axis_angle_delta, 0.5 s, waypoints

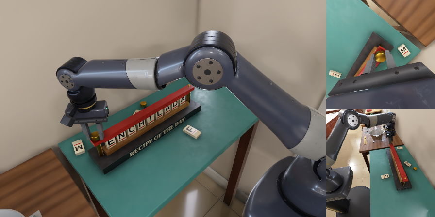R 600 342 131, 1 0 -100, 63 78 0, 29. Camera 83 506 626, 59 -52 -62, -68 -73 -3

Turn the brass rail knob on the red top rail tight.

position: 0.0 -0.1 0.0; rotation: 0.01 0.00 -1.00 67.5; gripper: 1.5
